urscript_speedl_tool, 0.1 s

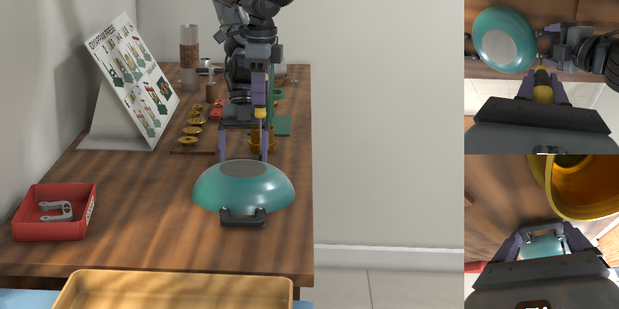R 22 621 1650, -2 87 -49, 100 0 -3, 85. L 58 466 1620, 0 100 0, 23 0 97, 30. Base. Camera 643, 0 35 94, 100 1 0

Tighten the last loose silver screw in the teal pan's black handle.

speedl(in_tool([0.000, 0.000, 0.000, 0.00, 0.00, 0.00]), a=5) # right
rq_move(51) # right
speedl(in_tool([0.004, -0.003, -0.001, -0.01, -0.04, -2.09]), a=5) # left
rq_move(254) # left
set_base([0.000, 0.000, 0.00])
